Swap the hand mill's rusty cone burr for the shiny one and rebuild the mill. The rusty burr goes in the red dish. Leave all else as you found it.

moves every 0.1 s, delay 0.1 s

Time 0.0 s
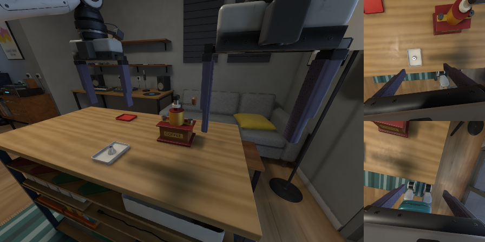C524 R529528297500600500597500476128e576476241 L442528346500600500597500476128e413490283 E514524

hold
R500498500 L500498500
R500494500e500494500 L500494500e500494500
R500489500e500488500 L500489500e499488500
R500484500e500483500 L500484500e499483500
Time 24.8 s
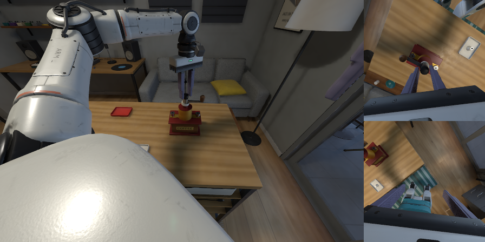C542 R563521274500600500569500428128e572469201 L504574375500600500408500461035e438510340 E547542

L500500500500559500500
L500499500500559500500
L500500500500555500465
L500500500500534500500
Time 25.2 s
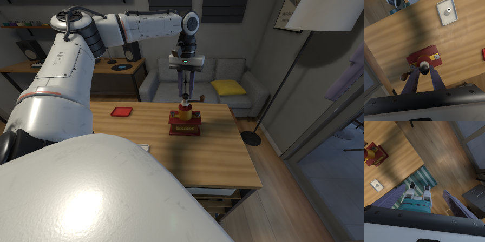C542 R563521274500600500569500427128e572470201 L504574375500600500411500547035e438511340 E547542

L500500500500512500500
hold
hold
hold
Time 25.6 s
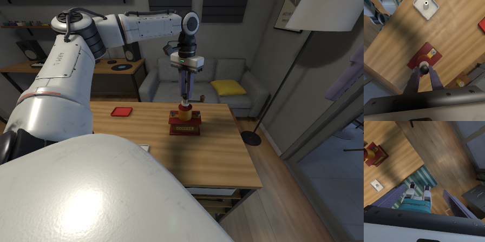C542 R563521274500600500569500427128e572470201 L504574375500600500423500563029e438512340 E547542

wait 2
L501500500500475500500e501502501
L501500500500450500500
L500500500500442500500
L501500500500441500500
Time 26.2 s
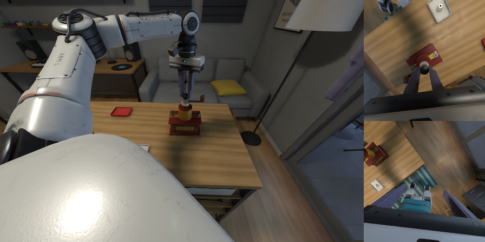C542 R563521274500600500569500427128e572470201 L504574375500600500402500521029e439511340 E547542

L501500499500441500500
L501500499500441500500
L501500499500441500500
L501500500500440500500e500498499
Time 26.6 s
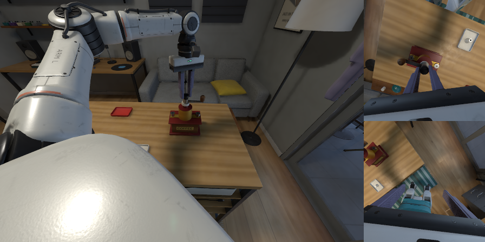C542 R563521274500600500569500427128e572470201 L504574375500600500423500437029e439508339 E547542

L501500500500441500500
L501500500500441500500
L501500500500441500500
L501500500500441500500
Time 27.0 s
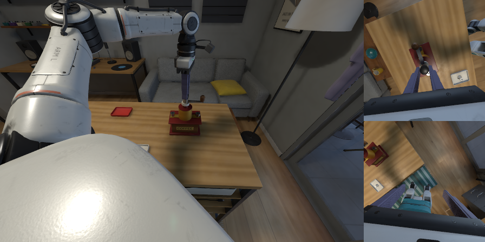C542 R563521274500600500569500427128e572470201 L504574375500600500501500400029e439506338 E547542

L501500500500441500500
L501500500500440500500
L501500500500441500500
L501500500500441500500e502495498
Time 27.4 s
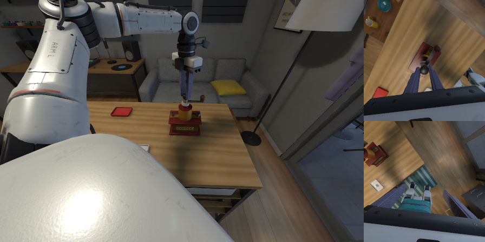C542 R563521274500600500569500427128e572470201 L504574375500600500579499439029e440503337 E547542

L501500500500441500500
L501500500500441500500
L501500500500441500500
L501500500500441500500
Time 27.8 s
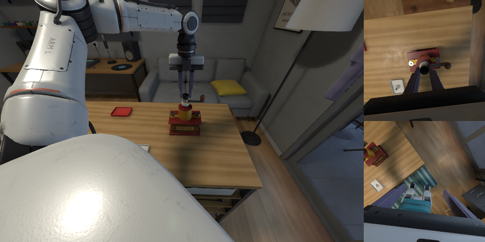C542 R563521274500600500569500427128e572470201 L504574375501600500597499523029e441500335 E547542

L501500500500440500500
L501500500500440500500
L501500500500441500500
L500500500500445500510
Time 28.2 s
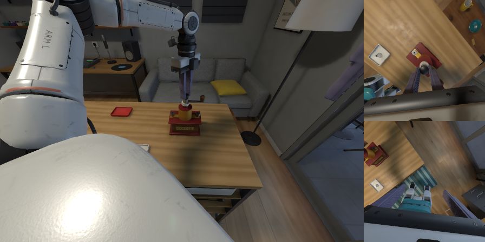C542 R563521274500600500569500427128e572470201 L505574375500600500543499591029e443495333 E547542

L500500500500466500506
L500500500500488500500
hold
hold
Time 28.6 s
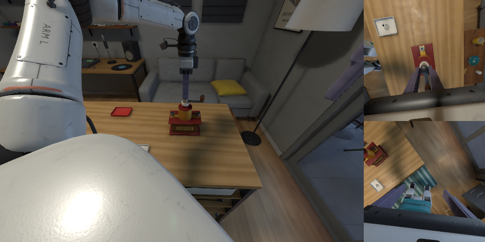C542 R563521274500600500569500427128e572470201 L504574375500600501502499600035e444493332 E547542

hold
L500500500500504500500
L500500500500525500500
L500501500500547500500
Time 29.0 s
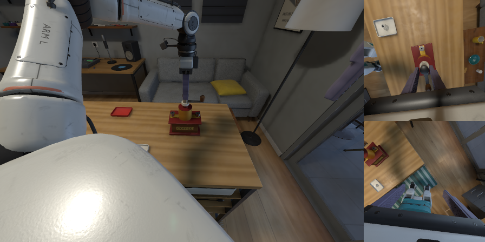C542 R563521274500600500569500427128e572470201 L505573375500600501518499598035e443494333 E547542

L500501500499557500500
L500501500499559500500
L500500500500559500500
L500500500501559500500
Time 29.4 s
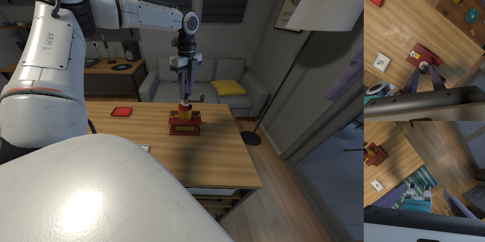C542 R563521274500600500569500427128e572470201 L505574375500600500587500549035e441499335 E547542

L500500500500559500500
L500500500500559500500
L500500500500559500500
L500501499500560500500
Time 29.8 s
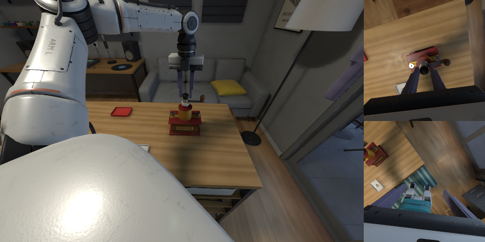C542 R563521274500600500569500427128e572470201 L505574375501600500593499463035e440503337 E547542

L500500500500559500500
L500500500500559500500
L500500500500559500500
L500500500501559500500
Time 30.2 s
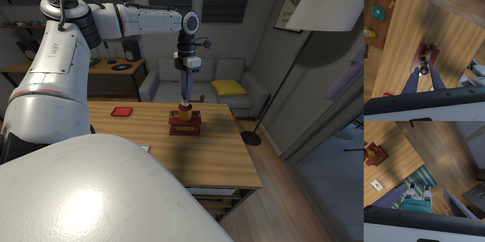C542 R563521274500600500569500427128e572470201 L505574375500600499529499404035e439506338 E547542

L500500500501559500500
L500500500500559500500e499508503
L500500500500559500500
L500500500500559500500
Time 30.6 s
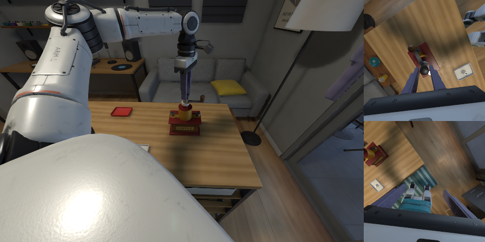C542 R563521274500600500569500427128e572469201 L505573375500600500443500418035e439508339 E547542

L500500500500559500500
L500500500500559500500
L500500500500559500500
L500500500500559500500
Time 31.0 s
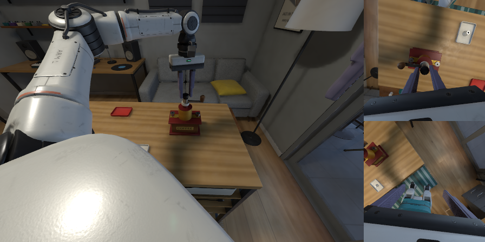C542 R563521274500600500569500427128e572469201 L505573375500600500400500493035e439510340 E547542

L500501500500559500500e498506502
L500500500500555500465
L500500500500535500500
hold
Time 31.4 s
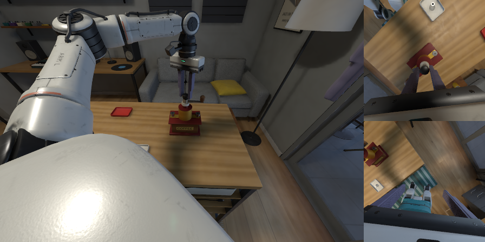C542 R563521274500600500569500427128e572470201 L505574375500600500422500562035e438512340 E547542

L500500500
hold
hold
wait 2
L501500500500476500500
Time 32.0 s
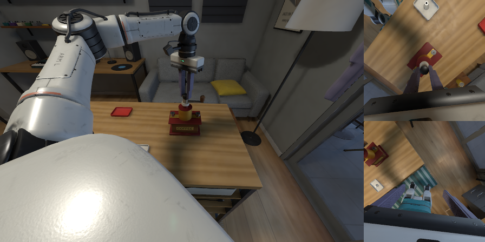C542 R563521274500600500569500427128e572470201 L504574375500600500422499563029e438512340 E547542

L501500500500451500500e501490496
L501500500500441499500
L501500500500440500500
L501500500500441500500
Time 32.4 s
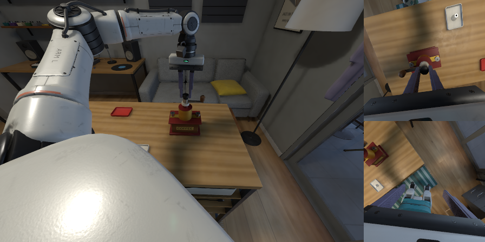C542 R563521274500600500569500427128e572470201 L504574375499600500401499487029e439508339 E547542

L501500499500441500500
L501500500500441500500
L501500500500441500500
L501500500501441500500e500496498
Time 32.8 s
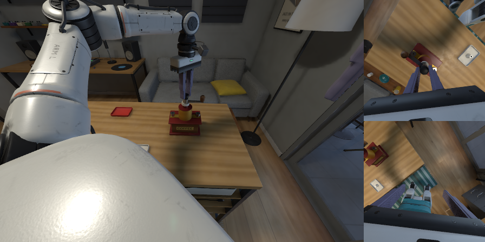C542 R563521274500600500569500427128e572470201 L504574375500600499448499415029e440505338 E547542

L501500500500441500500
L501500500500441500500
L501500500501441500500
L501500500500441500500
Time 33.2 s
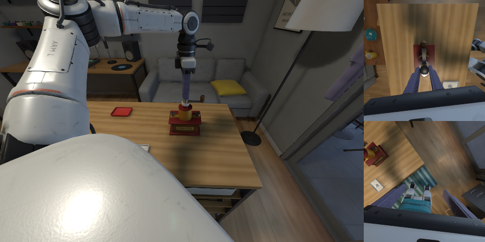C542 R563521274500600500569500427128e572470201 L504574375500600500534500406029e440503337 E547542

L501500500500441500500e501497499
L501500500500440500500
L501500500500440500500
L501500500500441500500
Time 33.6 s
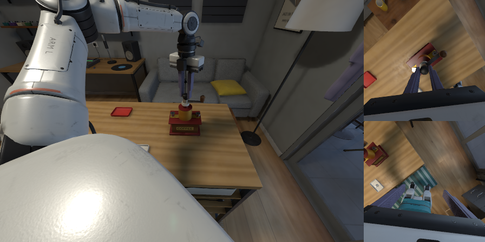C542 R563521274500600500569500427128e572470201 L504574375500600500595500468029e441500336 E547542

L501500500500441500500
L501500500500441500500
L501500500500441500500
L501500500500441500500
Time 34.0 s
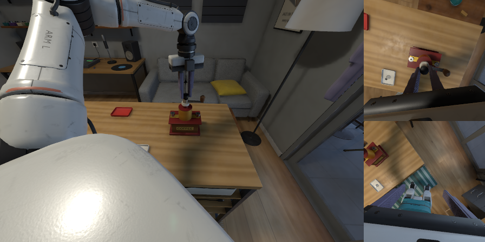C542 R563521274500600500569500427128e572470201 L505574375501600500584499554029e443496334 E547542

L501500500500441500500
L501500500500441500500e503497498
L500500500500445500510e500502501
L500500500500465500507
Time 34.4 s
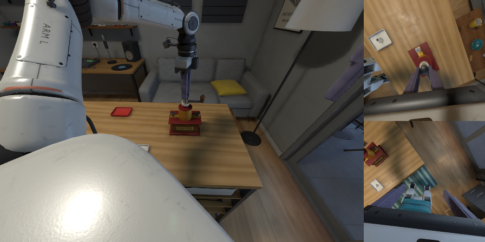C542 R563521274500600500569500427128e572470201 L504573375500600500513499599029e444493332 E547542

hold
hold
hold
L500500500
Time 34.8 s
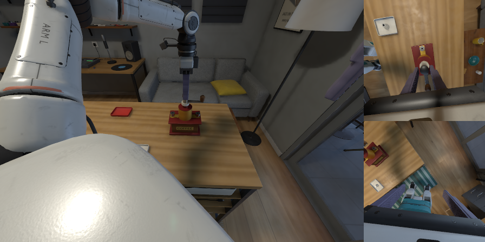C542 R563521274500600500569500427128e572469201 L504573375500600501502499600036e444493332 E547542

L500500500500504500500
L500500500500525500500
L500500500500547500500
L500500500499557500500
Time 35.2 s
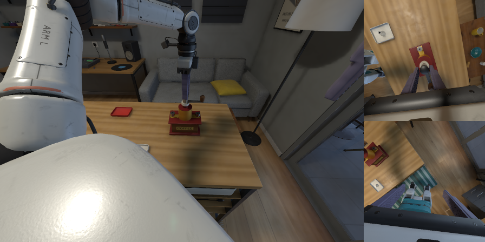C542 R563521274500600500569500427128e572469201 L505573375500600501538499592036e443495333 E547542

L500501500499559500500
L500500500500559500500
L500500500501559500500
L500500500500559500500
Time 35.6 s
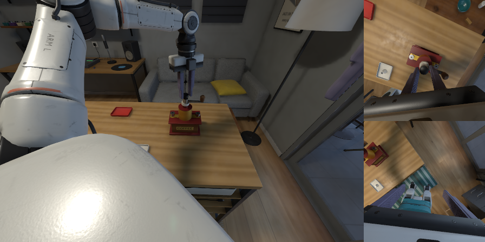C542 R563521274500600500569500427128e572469201 L505573375501600500596499528036e441500336 E547542

L500501500500559501500
L500500500500559500500
L500500499500559500500
L499500500500559500500
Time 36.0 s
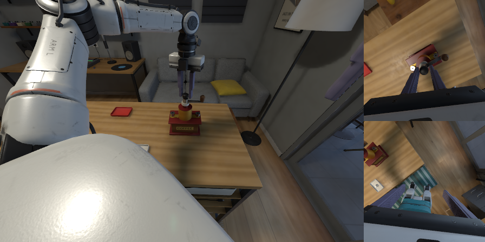C542 R563521274500600500569500427128e572469201 L505573375500600500582500443036e440503337 E547542

L500500500500559500500
L500500500500559500500
L500500500500559500500
L500500500500559500500
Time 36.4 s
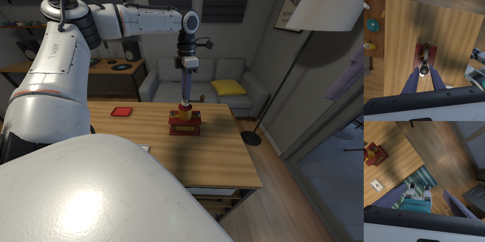C542 R563521274500600500569500427128e572469201 L504573375500600499507499400036e439506338 E547542

L500500500500559500500
L500500500500559500500e498508503
L500500500500559500500
L500500501500559500500
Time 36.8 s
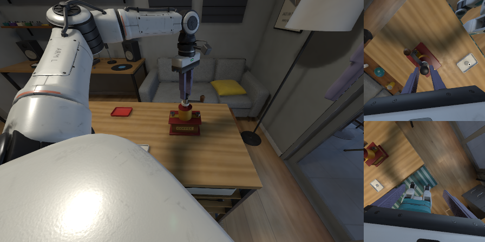C542 R563521274500600500569500427128e572470201 L505573375500600500426499432036e439509339 E547542

L500500500500559500500
L500500500500559499500
L500501500500559500500
L500501500500559500500
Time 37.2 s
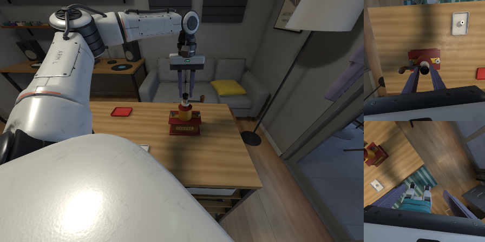C542 R563521274500600500569500427128e572470201 L504574375500600500401500515036e439511340 E547542

L501500500500556500465e498507502
L500500500500535500500
L499500500500512500500
hold
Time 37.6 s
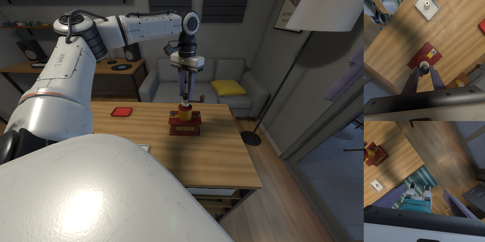C542 R563521274500600500569500427128e572470201 L504574375500600500423500564034e438513341 E547542

hold
hold
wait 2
L501500500500475500500
L501500500500450500500
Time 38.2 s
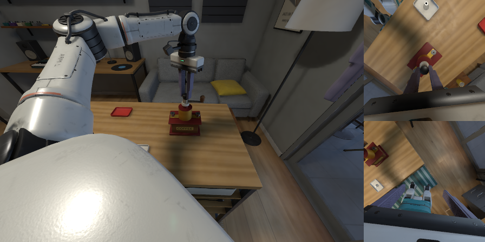C542 R563521274500600500569500427128e572470201 L504574375500600500420500560028e438512340 E547542

L501500500500442500500
L501500500500441500500
L501500500500441500500
L501500500500441500500e500498499
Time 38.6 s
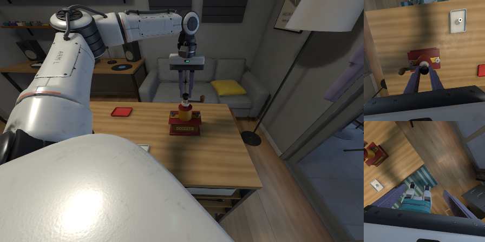C542 R563521274500600500569500427128e572470201 L504574375500600500403500476029e439509340 E547542

L501500500500441500500
L501500500500441500500
L501500500500441500500
L501500500500441500500
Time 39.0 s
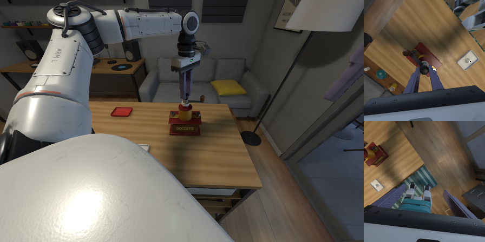C542 R563521274500600500569500427128e572470201 L504574375500600500457500410029e439508339 E547542

L501500500500440500500
L501500500500440500500e501496498
L501500500500441500500
L501500500500441500500
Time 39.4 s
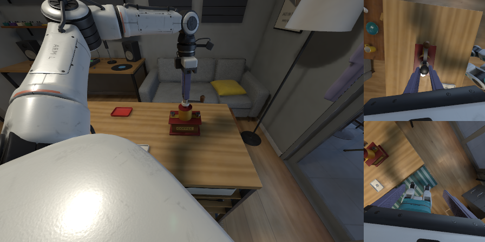C542 R563521274500600500569500427128e572470201 L504573375500600500545500410029e439505338 E547542

L501500500500441500500
L501500500500441500500
L501500500500441500500
L501500500500441500500
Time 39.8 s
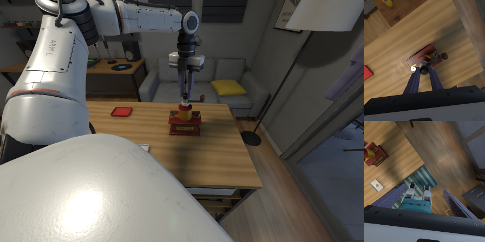C542 R563521274500600500569500427128e572470201 L504573375500600500598500479029e440501336 E547542

L501500500500441500500e503493497
L501500500500441500500
L501500500500441500500
L501500500500440500500
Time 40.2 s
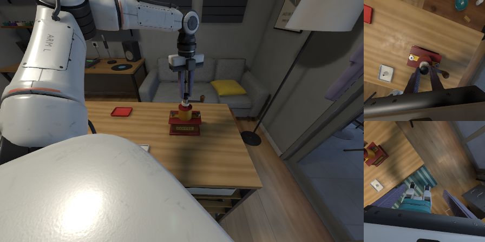C542 R563521274500600500569500427128e572470201 L505573375500600500578500563029e442498334 E547542

L501500500500440500500
L501500500500445500510
L501500500500466500507
L501500500500488500500
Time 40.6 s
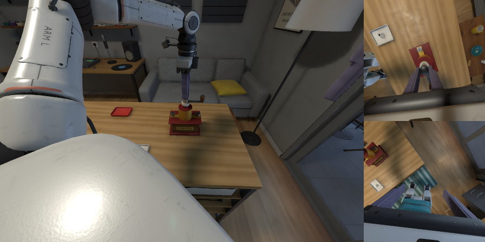C542 R563521274500600500569500427128e572470201 L505573375500600500507500600030e444494332 E547542

hold
L499500500500504500500
L499500500500525500500
L500500500500547500500
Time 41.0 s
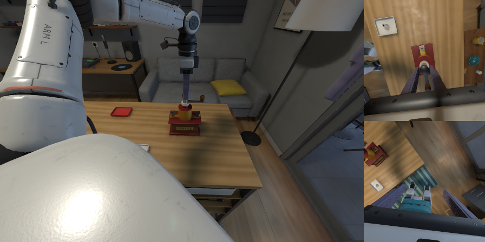C542 R563521274500600500569500427128e572470201 L505573375500600500509500600036e443495333 E547542

L500500500500556500500
L500500500500557500500
L500500500499558500500
L500500500500558500500
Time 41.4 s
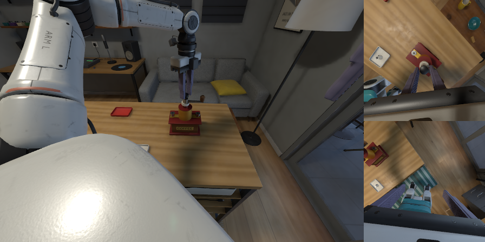C542 R563521274500600500569500427128e572470201 L505573375500600500580500560036e441499335 E547542

L500500500500558500500
L500500499500558500500
L500500500500558500500
L500501500500558500500
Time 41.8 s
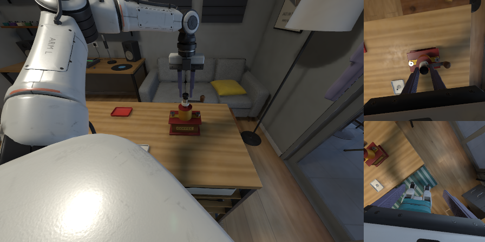C542 R563521274500600500569500427128e572470201 L505573375501600500597499477036e440503337 E547542

L500500500500558500500
L500500500500558500500
L500500500500558500500
L500500500500558500500
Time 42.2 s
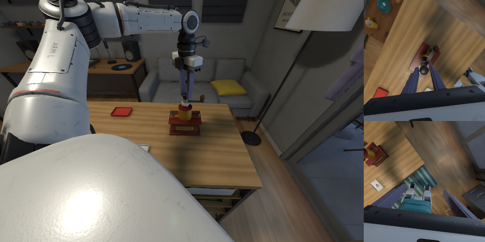C542 R563521274500600500569500427128e572470201 L505573375500600499544499410036e439505338 E547542

L500500500501558500500
L500500500501558500500e498508503
L499500500500558500500
L500500500500558500500
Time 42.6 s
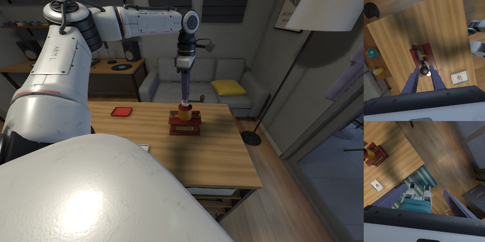C542 R563521274500600500569500427128e572470201 L505573375500600500459500409036e439508339 E547542

L500500500500558500500
L500500500500558500500
L500500501500558500500
L500500500500554500465
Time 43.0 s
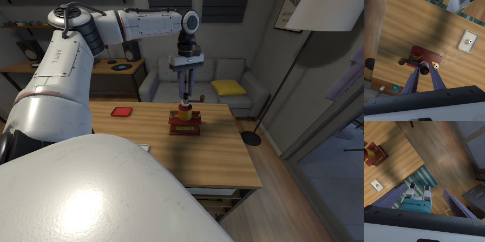C542 R563521274500600500569500427128e572469201 L505573375500600500403500474036e439510340 E547542

L500501500500533500500
L500500500500512500500
hold
hold
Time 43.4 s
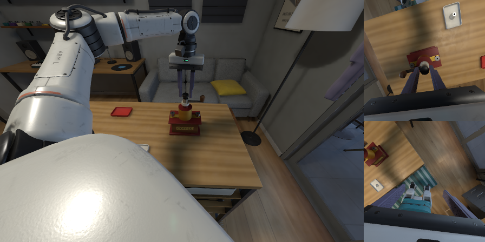C542 R563521274500600500569500427128e572469201 L504573375500600500401500515030e439510340 E547542

hold
hold
hold
L501500500500475500500e500502501
L501499500500451500500
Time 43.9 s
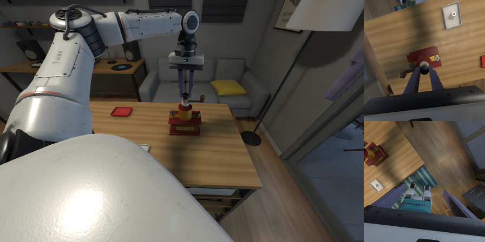C542 R563521274500600500569500428128e572470201 L504573375500600500400500500029e439511340 E547542

L501499500500443500500
L501499500501442500500
L501499500500442500500
L501499500500442500500
